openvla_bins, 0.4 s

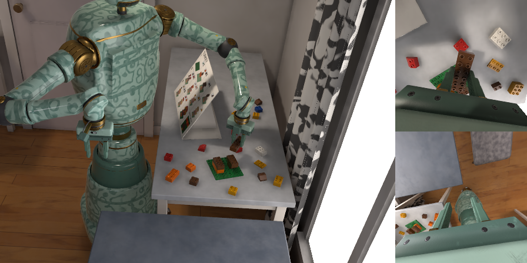R -336 74 1457, -7 80 60, -100 -5 -6, 45. L 178 48 1928, -7 79 61, 88 34 -34, 30. Base. Camera 1265, 7 -80 -60

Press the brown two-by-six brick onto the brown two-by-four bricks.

128 128 128 128 128 128 105 93 157 83 121 212 192 0 128 128 128
